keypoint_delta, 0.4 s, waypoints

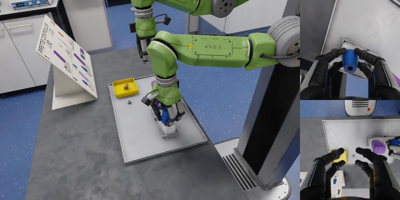R -36 380 701, 0 100 0, 27 0 -96, 27, tips 18 -21 147, 18 22 147, -18 21 147, -18 -21 146. L 21 504 498, 0 100 0, -64 0 77, 17, tips 18 17 146, 18 -16 145, -18 -16 145, -18 16 145. Base. Camera 570, -5 65 76, 100 7 0

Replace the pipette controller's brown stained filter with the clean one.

R500500500501500496499500504t500500500i500500500m500499499r500500500 L500500500515499492486499508t500494498i500507497m500507498r500493497 B500500500
